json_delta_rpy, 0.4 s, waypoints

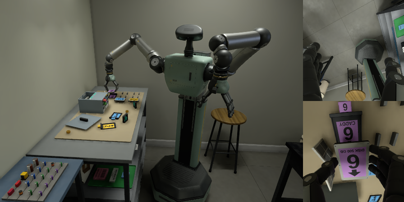R 97 -723 87, 3 13 -99, -53 84 9, 61, tips 0 -40 145, 23 38 147, 0 38 147, -23 38 146. L 495 341 330, 0 0 -100, 0 -100 0, 126, tips 0 76 145, 23 -74 147, 0 -74 147, -23 -74 147. Base. Camera 1375 551 718, -77 -50 -39, -55 84 2

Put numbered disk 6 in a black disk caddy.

{"right": {"position": {"x": -18.3, "y": -12.3, "z": 4.0}, "rotation": {"roll": 0.1, "pitch": -0.5, "yaw": 0.2}, "grip": 0.37, "thumb": {"thumb_x": 0.0, "thumb_y": 16.7, "thumb_z": -2.6}, "index": {"index_x": 0.0, "index_y": -9.6, "index_z": -1.0}, "middle": {"middle_x": 0.0, "middle_y": -9.7, "middle_z": -1.0}, "ring": {"ring_x": 0.0, "ring_y": -9.6, "ring_z": -1.0}}, "left": {"position": {"x": -0.1, "y": 0.3, "z": 0.0}}, "base": {"forward": 0.0, "left": -0.1, "turn_left": 0.0}}
